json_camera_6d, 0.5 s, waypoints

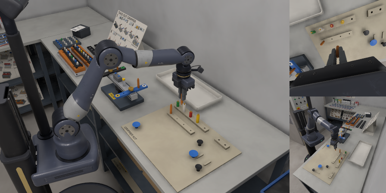R 182 2 1313, 4 80 59, 54 48 -69, 11. Camera 972, -3 -81 -59
{"arm": {"position": [0.182, 0.002, 1.313], "rotation": [0.842, -0.346, 0.414, 0.538, 0.485, -0.689], "gripper": 0.011}}

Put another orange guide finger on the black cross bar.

{"arm": {"position": [0.108, -0.083, 1.327], "rotation": [0.841, -0.345, 0.416, 0.540, 0.488, -0.686], "gripper": 0.000}}
